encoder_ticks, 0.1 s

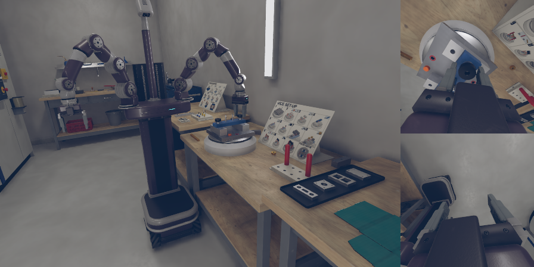R joints 54 18 14 110 0 38 -54, 269 -479 255, 0 0 -100, 0 -100 0, 94. L joints 47 36 3 109 0 32 71, 329 472 200, 0 -1 -100, 89 46 -1, 48. Torso joints 723. Base. Camera 1553 -272 537, -89 34 -30, 37 93 -6
2666,2258,2209,3297,2048,2477,1430,94,2578,2457,2083,3292,2052,2414,2851,48,723,0,0,2048

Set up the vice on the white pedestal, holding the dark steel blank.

2666,2258,2209,3296,2048,2477,1430,94,2578,2453,2089,3287,2055,2414,3189,48,723,0,0,2048
